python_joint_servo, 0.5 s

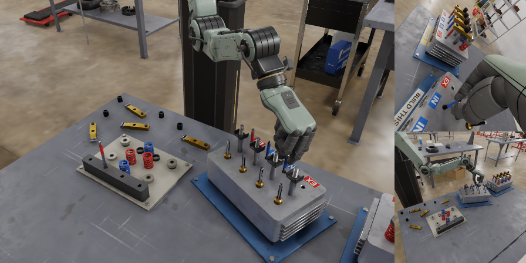R joints -49 28 85 5 -74 -19, 509 532 158, 14 -2 -99, 42 91 4, 0, tips 19 43 149, 22 68 151, 8 55 76, -13 51 68. Torso joints 758. Base. Camera 1146 661 703, -69 -40 -61, -50 87 -1
arm.servo_j([-0.852, 0.489, 1.492, 0.083, -1.287, -0.325])
arm.gripper.move(0.000)
arm.move_thumb(0.019, 0.043, 0.149)
arm.move_index(0.022, 0.068, 0.151)
arm.move_middle(0.008, 0.055, 0.076)
arm.move_ring(-0.013, 0.051, 0.068)
torso.move(0.758)
base.move(0.000, 0.000, 0.000)

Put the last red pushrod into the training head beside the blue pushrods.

arm.gripper.move(0.011)
arm.move_thumb(0.020, 0.035, 0.149)
arm.move_index(0.021, 0.077, 0.151)
arm.move_middle(0.008, 0.053, 0.085)
arm.move_ring(-0.013, 0.048, 0.077)
